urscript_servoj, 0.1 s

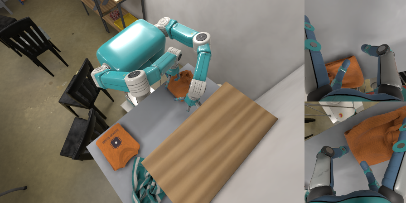R joints 125 20 -86 101 117 -73 83, 304 67 127, 1 -1 -100, 96 30 1, 37, tips 0 -25 123, 96 0 108, 0 25 123, -96 0 109. L joints 108 21 -81 63 -74 90 -5, 514 -11 125, 0 0 -100, 35 -93 0, 37, tips 0 25 123, 95 0 110, 0 -25 123, -95 0 110. Torso joints 323. Base. Camera 634 -385 949, -34 26 -90, 72 69 -7
servoj([2.1741, 0.3572, -1.5027, 1.7632, 2.0385, -1.2797, 1.4569]) # right
rq_move(180) # right
set_thumb([0.000, -0.025, 0.123]) # right
set_index([0.096, 0.000, 0.108]) # right
set_middle([0.000, 0.025, 0.123]) # right
set_ring([-0.096, 0.000, 0.109]) # right
servoj([1.8874, 0.3633, -1.4060, 1.1001, -1.2994, 1.5631, -0.0915]) # left
rq_move(180) # left
set_thumb([0.000, 0.025, 0.123]) # left
set_index([0.095, 0.000, 0.110]) # left
set_middle([0.000, -0.025, 0.123]) # left
set_ring([-0.095, 0.000, 0.110]) # left
set_torso([0.323])
set_base([0.000, 0.000, 0.0000])

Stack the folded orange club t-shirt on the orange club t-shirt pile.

servoj([2.1657, 0.3520, -1.4924, 1.7930, 2.0238, -1.2812, 1.3539]) # right
set_index([0.097, 0.000, 0.108]) # right
servoj([1.8687, 0.3951, -1.4004, 1.1628, -1.3119, 1.5548, -0.1868]) # left
rq_move(181) # left
set_thumb([0.000, 0.026, 0.123]) # left
set_index([0.096, 0.000, 0.109]) # left
set_ring([-0.097, 0.000, 0.108]) # left
set_torso([0.324])
